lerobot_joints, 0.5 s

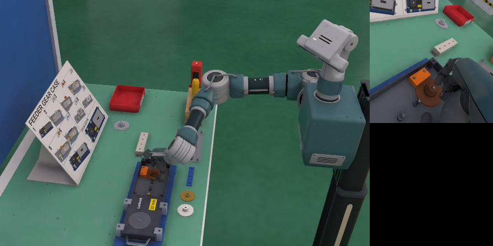R joints 85 3 -98 80 -126 107 -36, 587 59 68, 20 5 -98, 41 -91 4, 31, tips 16 15 107, 16 79 108, 6 43 74, -10 40 66, -21 39 59. Torso joints 689. Base. Camera 387 1287 1236, 7 -79 -60, -99 -11 3
{"j1.pos": 84.5, "j2.pos": 3.2, "j3.pos": -97.9, "j4.pos": 79.7, "j5.pos": -126.4, "j6.pos": 106.5, "j7.pos": -35.9, "grip.pos": 32, "thumb_x.pos": 15.5, "thumb_y.pos": 15.1, "thumb_z.pos": 107.5, "index_x.pos": 15.8, "index_y.pos": 78.8, "index_z.pos": 108.4, "middle_x.pos": 6.0, "middle_y.pos": 43.4, "middle_z.pos": 74.2, "ring_x.pos": -9.9, "ring_y.pos": 39.9, "ring_z.pos": 66.1, "little_x.pos": -21.0, "little_y.pos": 38.7, "little_z.pos": 59.4, "t1.pos": 689.4, "forward.pos": 0.0, "left.pos": 0.0, "turn_left.pos": 0.0}

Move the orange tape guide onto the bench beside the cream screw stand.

{"j1.pos": 84.9, "j2.pos": 0.0, "j3.pos": -98.4, "j4.pos": 64.6, "j5.pos": -120.6, "j6.pos": 107.3, "j7.pos": -25.7, "grip.pos": 32, "thumb_x.pos": 15.3, "thumb_y.pos": 15.0, "thumb_z.pos": 107.4, "index_x.pos": 15.4, "index_y.pos": 79.2, "index_z.pos": 108.5, "middle_x.pos": 6.5, "middle_y.pos": 43.4, "middle_z.pos": 73.8, "ring_x.pos": -10.0, "ring_y.pos": 40.0, "ring_z.pos": 66.3, "little_x.pos": -20.7, "little_y.pos": 38.7, "little_z.pos": 59.4, "t1.pos": 687.9, "forward.pos": 0.1, "left.pos": -0.2, "turn_left.pos": 0.0}
